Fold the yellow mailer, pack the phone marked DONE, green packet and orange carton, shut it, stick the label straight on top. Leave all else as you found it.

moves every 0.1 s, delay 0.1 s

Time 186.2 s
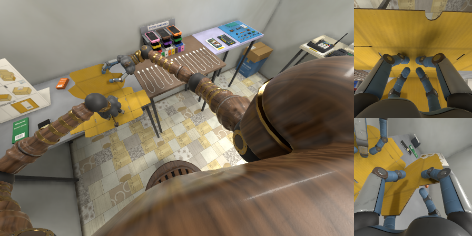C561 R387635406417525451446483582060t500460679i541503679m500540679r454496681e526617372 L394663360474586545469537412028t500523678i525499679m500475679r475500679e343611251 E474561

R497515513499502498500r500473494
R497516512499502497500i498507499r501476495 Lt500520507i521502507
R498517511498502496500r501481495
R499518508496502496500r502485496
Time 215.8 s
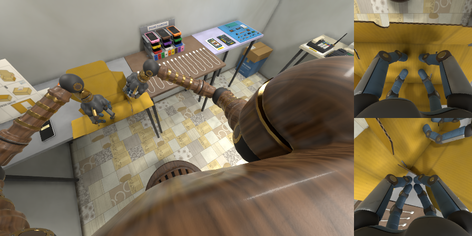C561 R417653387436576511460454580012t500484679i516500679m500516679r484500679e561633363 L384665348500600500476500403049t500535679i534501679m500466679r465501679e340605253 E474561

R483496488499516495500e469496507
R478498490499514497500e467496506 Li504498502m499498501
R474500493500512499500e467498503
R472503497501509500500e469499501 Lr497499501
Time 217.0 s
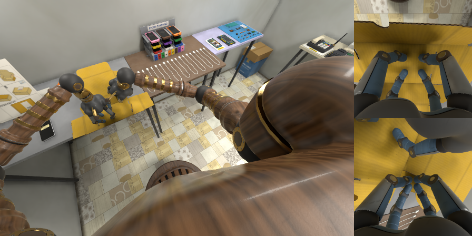C561 R399653384446579530486457589012t500484679i517499679m500516679r484500679e536631365 L384665348500600500476500403049t500534678i535499679m500465679r465500679e341605254 E474561

R500501500 Li503499502
Ri500501500
hold
Ri499501499
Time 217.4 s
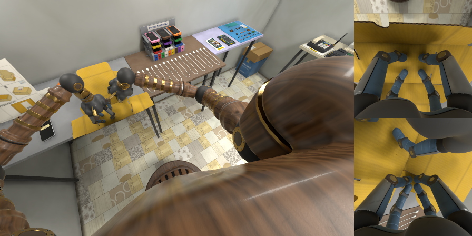C561 R399654384446579530486457589012t500484679i517500680m500516679r484500679e536631365 L384665348500600500476500403049t500534679i535499679m500465679r465500679e341605254 E474561

Lt500502502i503500503
Lr496499502
hold
R502497499 Li503500502
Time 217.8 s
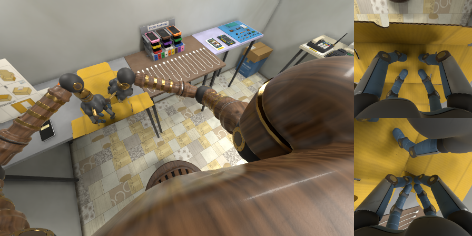C561 R399654384446579530486457589012t500484679i516500679m500516679r484500679e536631365 L384665348500600500476500403049t500534679i535499679m500465679r465500679e341605254 E474561

R512485490
R523472481 Lt500503501
R531470483501500501500e519498503 Li503501502
R537476489501499502500e529500501
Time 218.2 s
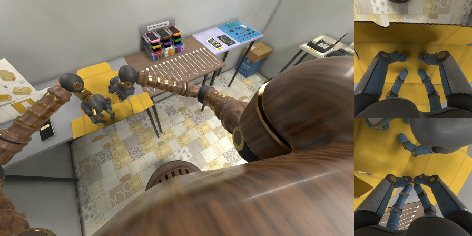C561 R406645378445578530486456589012t500484679i516500679m500516679r484500679e539631365 L384665348500600500476500403049t500534679i535499679m500465679r465500679e341605254 E474561

R543489491501497503500
R546502490502497504500 Lt500503501
R544507490503497505500e550525471
R540508491502497505500e545526465 Lr496498502
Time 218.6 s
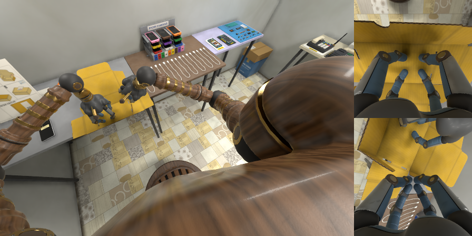C561 R425642374440574530486452587012t500484679i516500679m500516679r484500679e556636360 L384664348500600500476500403050t500535679i535500679m500465679r465501679e341605254 E474561

R537508492502497504500e539527460 Li503501501m500498501
R534508492502498504500e537522461 Lt500503501
R532508492502498504500e540511468
R531509493502498504500e548496478
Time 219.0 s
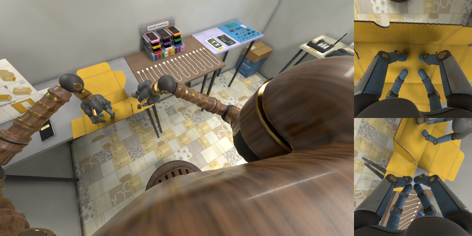C561 R441645371433567531486448584012t500484679i516500679m500516679r484500679e576648344 L384665348500600500476500403050t500535679i535500679m500465679r465501679e340605254 E474561

R530513495502499505500e554485483
R528517496502500506500e556481482
R527520497503500506500e555477481
R527526498504501508500e554474477 Lr496497502
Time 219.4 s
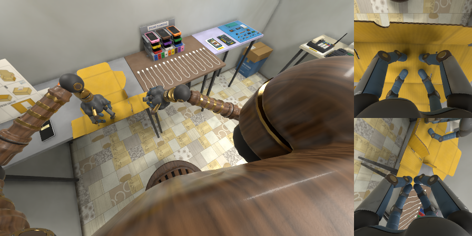C561 R453651369427560533491443582012t500484679i516500679m500516679r484500679e599644334 L383665348500600500476500403050t500535679i535500679m500465679r465501679e340605254 E474561

R527535499504502510500e552475471
R522540499504502510500e538483471
R513541499503501508500e520498471
R502538500503499506500e504510476 Li502501502
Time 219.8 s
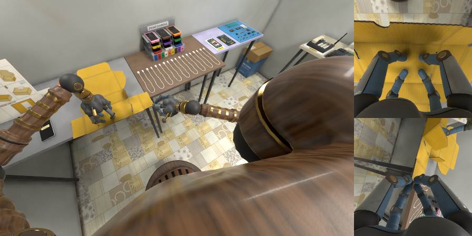C561 R463666369420546539502437578012t500484679i516500679m500516679r484500679e620635321 L383665348500600500476500403050t500535679i535500679m500465679r465501679e340605254 E474561

R493532502502498504500e494513487
R485521505501497503500e488509505 Lm500497502
R478509508501495503500e485502522
R477497509501495501500e486495533 Lr496496502
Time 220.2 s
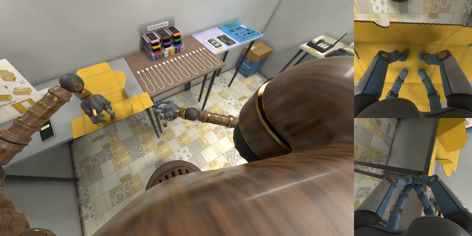C561 R459678371416539537503435576012t500484679i516500679m500516679r484500679e618640315 L383665349500600500476500403050t500535679i535500679m500465679r465501679e340605254 E474561

R480487507500495499500e489490535
R485477504499495497500e492484535
R489471501498495495500m500501500
R488472500498494495500t500499500i503501500m500502500r499500500 Lm501497501
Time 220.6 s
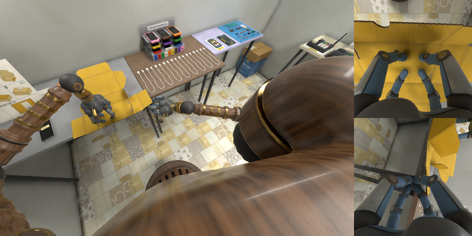C561 R451671373414541530496436576012t500484679i514499678m500516679r484500679e614636329 L383665348500600500476500403050t500535679i535500679m499466679r465500679e340605254 E474561

R485477502499491494500i503502501m500501500 Lr496497502
R481482503499487494500t500497500i507502501m500503500r497500500e483447561 Lt500502502m502496501
R477487503499484494500t500499500i506503502m500501500r499500500e476443560
R476490502500484496500t500495500i512503502m500506501r494500500e471443554
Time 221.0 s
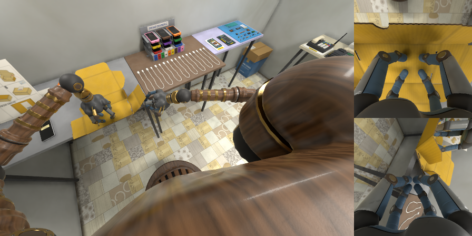C561 R445662373414549515478438575016t500482679i516498678m500517678r482500679e609617352 L383665348500600500476500403050t500535679i534499679m499465679r465499679e340605254 E474561

R479491500500484497500i511503502e470441547
R483493499500486498500m500504500r496500500e469441540 Li503502502m503497501
R487494499501490500500t500495500i511501501m500505500r494500500e472449530 Lt500503501
R492497499501493500500i509501500m500504500r496500500e476457522 Lr497498501
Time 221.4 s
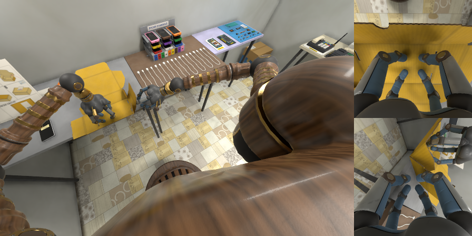C561 R436659373415552496459439568025t500478679i525501679m500522679r478500679e596592372 L383665348500600500476500403050t500534679i534499679m499465679r465499679e340604254 E474561

R494498498500493500500e472452521 Li503503502m503498501
R493498498500494500500i505500500e464441522
R492498499501495500500t500499500i502499501e452434521 Li504503502r498499501e502505498
R492497499501494500500t500501500m500499500r501500500e441428517
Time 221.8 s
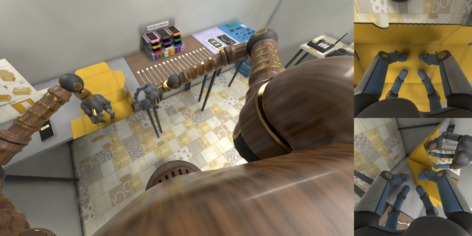C561 R433658372415552488453438563032t500474679i532501678m500526679r474500679e584571381 L383665348500600500476500403050t500535679i534499679m500465679r464499679e340605254 E474561

R490495501501492500500i497499501e431430511
R487493499501488500500i495500500e433444504 Lr498499502
R484493497501487500500i495500500e443465500 Li504504502m502498502
R481493496500487500500i496501500e449476498
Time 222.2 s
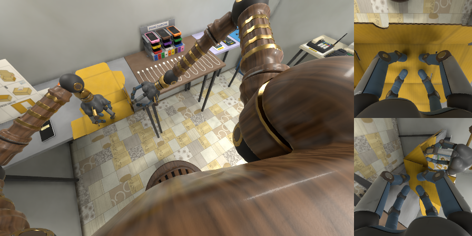C561 R429655372417551476445437555030t500475679i527499678m500525679r475500679e559543386 L384665348500600500477500403050t500535679i534499679m500465679r465499679e341604254 E474561

R479491496500487500500e453483497 Lm502499501
R478493493501489497500e459485495
R480495491502492495500i502502502e467489495 Lm501498501r498499501
R487497494502495496500e480495497
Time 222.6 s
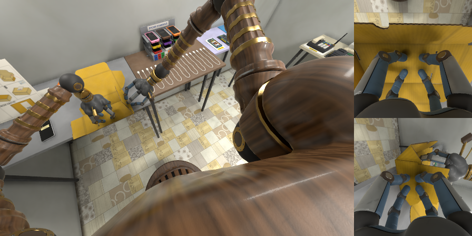C561 R420652369424553463435438543029t500475679i522499678m499523679r475500679e539533384 L384665348500600500477500403050t500535679i534500679m500465679r465500679e341604253 E474561

R495500497i503502502e491499499
Ri504502502m501502501e497502500
Ri505502502m501502501 Lt500502501r499499501
Rm501503501 Li505504502
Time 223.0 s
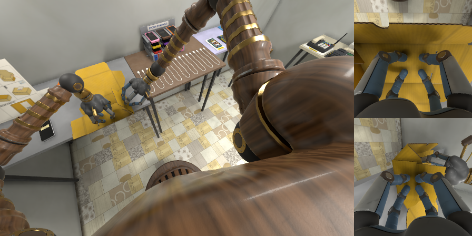C561 R418652368427556461432439540029t500475679i522500678m499524679r475500679e534531383 L384664348500600500477500403050t500535679i534500679m500465679r465500679e341604254 E474561

Ri506502502
hold
Ri506501502
hold
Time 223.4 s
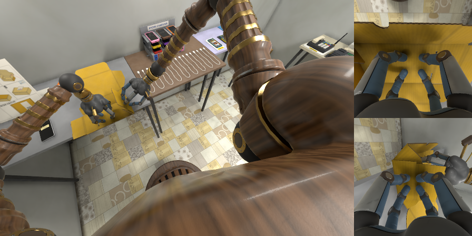C561 R419652368427556461432439540030t500475679i524501678m500525679r475500679e534531383 L384664348500600501477500403050t500535679i535500679m500465679r465500679e341604253 E474561

Rm501501500
Ri505500502e506508503 Lm500498501
Re512513505
Rm500499500e514515505
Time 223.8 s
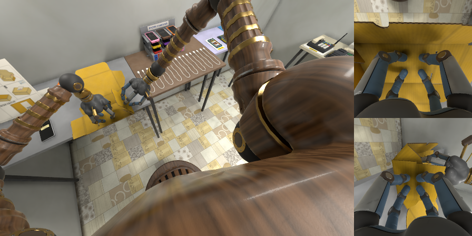C561 R418652368427556461432439540031t500475679i525501679m501526679r475500679e535532383 L384665348500600501477500403050t500535679i535500679m500465679r465500679e341605254 E474561

Rm499499500e514516505
Re512514504 Lt500501501r500500501
Ri504499502
hold
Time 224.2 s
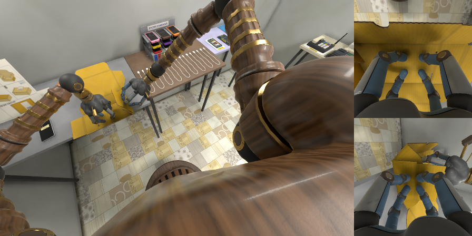C561 R418652368427556461432439541030t500475679i525502679m500525679r475500679e541537385 L384664348500600501477500403050t500535679i535500679m500465679r465500679e340604253 E474561

Ri504498502 Li505505502
hold
Ri504498502 Lr500499500
R500500499500501500500t500502500i501498501m500498500r502500500 Li505504502m500498500r500499500
R509504503499506502500t500505500i495499500m500495500r505500500 Lr501500500
R520509508498512505500m500495500 Li505503502r501500500
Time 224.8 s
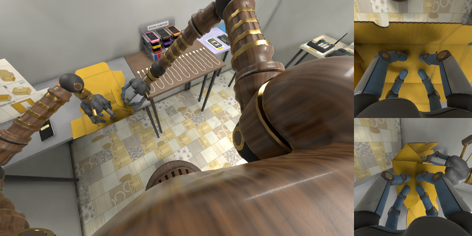C561 R419652368426556461432439541030t500476679i526501679m500525679r475500679e542538385 L384664348500600500476500403050t500535679i535501679m500465679r465500679e341604253 E474561

R527512510498516506500t500505500i494500500m500494500r505500500 Lr500501500
R529511508499517505500t500502500i497500499m500497499r503500499
R528511503499517503500t500507496i489500494m500489494r511500494 Li504501502m499500501
R527511500499517502500t500512494i482500490m500482490r519500490 Lt500502501
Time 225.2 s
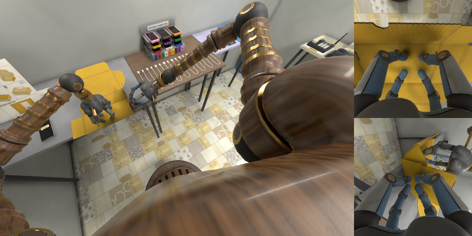C561 R428656372416549477447436556018t500481679i520500679m500519679r481500679e569556385 L383664348500600500476500403050t500534679i535502679m500464679r465499679e340604253 E474561

R526509495499517501500t500512494m500483491r517500491 Lr501501501
R525508490500517501500t500507497i490500495m500490495r510500495e557571462 Li504500503
R523506483500517501500t500494503i507500504m500507504r492500504e548568457 Lt500502501r501501501
R521502477500517500500t500493503i509500504m500509504r491500504e539569451 Li504499502
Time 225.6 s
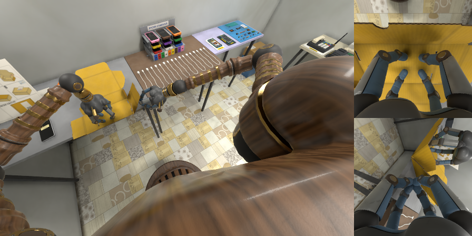C561 R440660371412548499465436568003t500488676i511500674m500511675r490500675e598586373 L383665348500600500476500403050t500535679i535502679m500465679r465500679e340605253 E474561

R514502471499516500500t500493503e526569450 Lt500502501i504498502
R504504467499513500500t500496501i505500502 Lr502501500
R491507465499509501500 Li504497502
R479510464499505502500 Lm500500501
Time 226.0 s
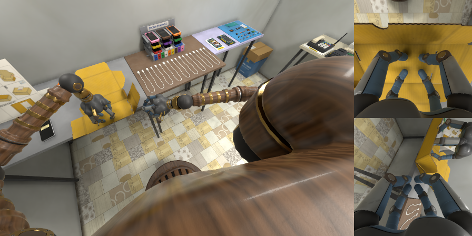C561 R447661361414547520482436575019t500481679i519500678m500519679r481500678e610616352 L383664348500600501476501403050t500534679i535502679m500465679r465500679e340605254 E474561

R472511464
R470510466500501501500e468540484 Li504496502
R474505475499502499500e469529493 Lr502502500
R480498485498502497500 Li504495502m500501500
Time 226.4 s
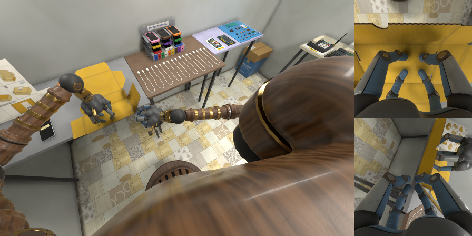C561 R436666346414545524488436576020t500480679i519500678m500519679r481500678e600638341 L383665348500600501476501403050t500534679i535502679m500465679r465500679e340605254 E474561

R485492495498501495500 Lt500503501
R488489502498501493500
R489487504497501492500 Li504494502m500501500r501501500
R490486505497501492500
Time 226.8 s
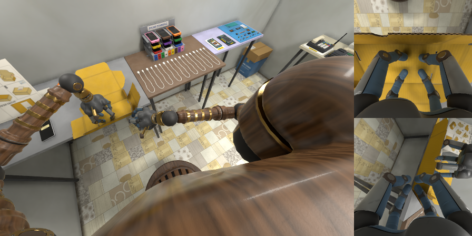C561 R429663343418552525485439578020t500480679i519500678m498519679r481500678e588642345 L383665348500600501476501403050t500535679i535502679m500465679r466501679e340605254 E474561

R494489501499501495500m502501500 Li504493502
R500493495m502502501
R503496492 Lt500503502r500501500
R504497492500500500500m500501500 Li504493502
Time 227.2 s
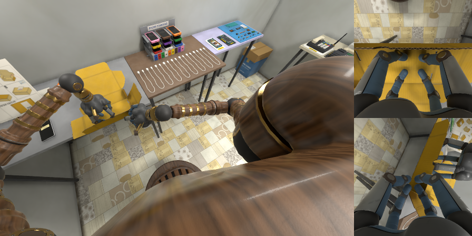C561 R427659343423558524482443580020t500480679i519500678m500519678r481500678e580640351 L384665348500600501476501403050t500534678i535501679m500465679r466500679e341605254 E474561

R503497492500499499500m499500500
R502496493501499498500t500499500i502500500m499501500r498500500
R499495496504497494500t500493500i507500500m499507500r492500500 Lm500502500r499500501
R496493499506495491500t500490500i510500500m500510500r490500500e477481528
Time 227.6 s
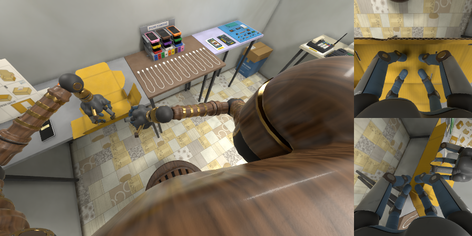C561 R429657340423559524481442579021t500480679i520500678m500520679r481500678e580640351 L383665348500600500476500403050t500534679i535499679m500464679r466501679e340605254 E474561

R493492502507493488500t500492500
R491491503509492487500
R491491503509492486500 Li503498503
R491490503509492486500
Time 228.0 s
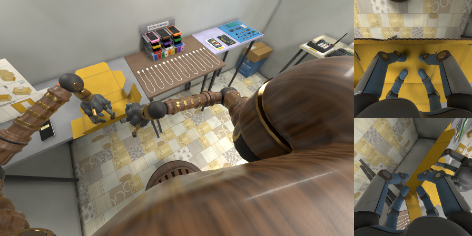C561 R426654340431569524463438569038t500471679i529500678m500528678r471500678e567630364 L384664348500600500476500403050t500534679i535497679m500465679r466501679e340604254 E474561

R491490504509492486500 L499506498i503500503m501502500r498499501
R491491503509492486500e460463524 L496500496i503500502
R491490503509492486500e460462520 L489497494t500503501i504501502
R491489503510492487500e462464516 L484497491t500500499i502503501m500499500
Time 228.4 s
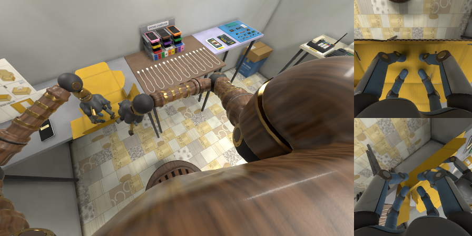C561 R423651341444579527442440555040t500470679i530500679m500530679r471499678e550615375 L383664347501600500476500403051t500536680i536496680m500466679r465500679e340604253 E474561

R492490502510493487500r499501500e462466512 L481498490t500498499i500503500r500500499
R492491501509493486500 L480499490i498503498
R492491502509492486500 L479499491i497502498
R492491503509492486500 L479499492
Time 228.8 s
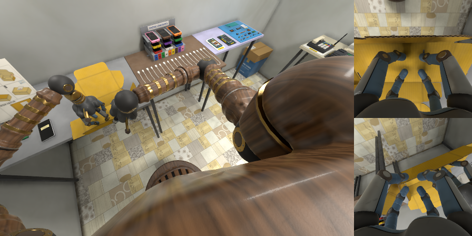C561 R420647343458584533424447538040t500470679i530500679m500530679r470500678e533600381 L375664343500600500476500403050t500536679i537499681m501466679r465500679e339603246 E474561

R492492504509492487500 L480499492
R491493505508493487500e469472500 L480499491
R493495504505496491500 L486499494
R497497501502498497500
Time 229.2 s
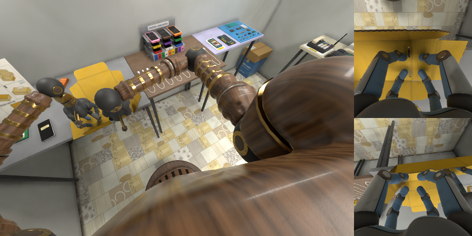C561 R416643345471587540411460521040t500470679i530500679m500530679r470500678e518587381 L365664340500600500476500403050t500535679i535500679m501465679r465500679e337603239 E474561

hold
R503500501 L502499500
hold
R501500499 L501500499500501500500
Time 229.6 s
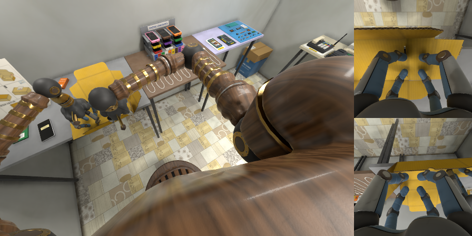C561 R415643346473587541409462519040t500470679i530500679m500530679r470500678e516585381 L364664339500600500476500403050t500535679i535500679m501465679r465500679e337603239 E474561

hold
R502499498 L501499499
hold
hold
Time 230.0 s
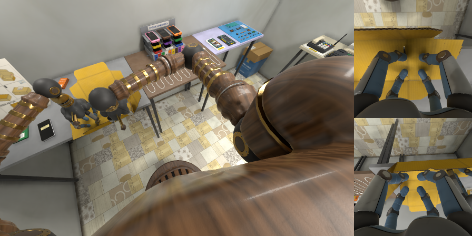C561 R415643345473587541409462519040t500470679i530500679m500530679r470500678e516585381 L364664339500600500475500403050t500535679i535500679m501465679r465500679e337603239 E474561

hold
R487501511501499498500 Lt500503499i503500499m499496500r497500500
R473504523502499497500 Lt500509499i509500499m499490500r491500500
R469511528501499498500e486497496 Lt500514500i514500500m500485500r486500500
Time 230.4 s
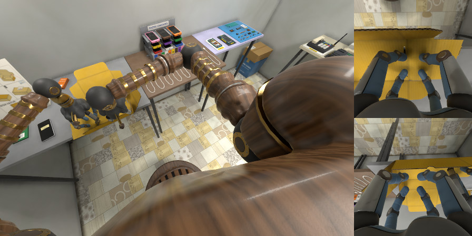C561 R411643349474587542408464518040t500470679i530500679m500530679r470500678e514584381 L364664339500600500475500403053t500537679i536500679m500464679r464500679e337603239 E474561

R471519529e490503496 Lt500514500i514500500m500486500r486500500
R476528528499500500500e493512495
R482533523498500500500e495515495 Lt500501500i502500500m500498500r498500500
R490529514 L502496499t500503500i505500500m500496500r495500500
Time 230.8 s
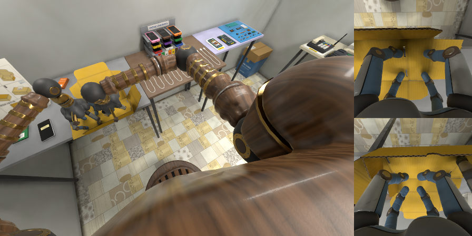C561 R399654361477588541407467518040t500470679i530500679m500530679r470500678e509586378 L364664339500600500475500403083t500551679i550500679m500449679r450500679e337603238 E474561

R496521506 L501491498t500509500i509500500m500491500r491500500e498494501
R500514501500499501500 L500478494500499500500t500515500i515500500m500485500r485500500e496489499
R501508499 L499468491501497499500t500517500i518500500m500482500r482500500e495488495
R501506499 L499472492502493496500t500518500i519500500m500481500r481500500e497496491
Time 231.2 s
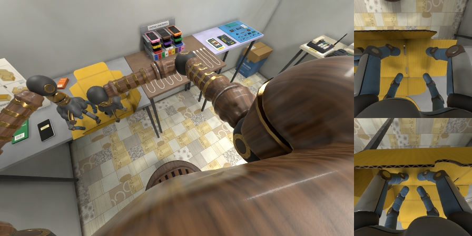C561 R397662364476588541407467518039t500471678i530500679m500530679r470500678e509590377 L364657337500600501476501403103t500562679i561500679m500440679r440500679e336600238 E474561

R501508499t500498501 L499481494503488493500t500518500i519500500m500481500r481500500e500505489
R500511499i501500501 L499487496503486492500t500518500i519500500m500481500r481500500e501509487
R500512499t500495503 L499489497504485491500t500518500i519500500m500481500r481500500e502511486
R500512500t500493504i503498502 L499490497504485491500t500517500i519500500m500481500r481500500
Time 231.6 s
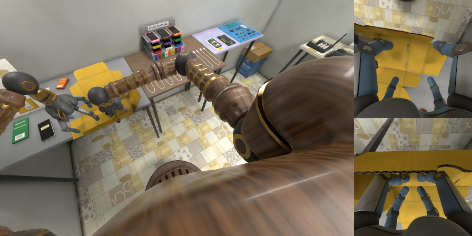C561 R396663364476588541407467518034t500476676i527502677m500530679r470500678e508591378 L363649336510599507495507400148t500584679i583500679m500417679r417500679e335600232 E474561

Rt500491505i505497503 L499490496504485491500t500513500i517500499m500482499r482500499
Rt500489506i506496503 L499490496504485492500t500511500
Rt500488506i507495504 L499490497504485492500t500508500i506500500r494500500
Rt500486507 L500490497504485491500m500498500r498500500
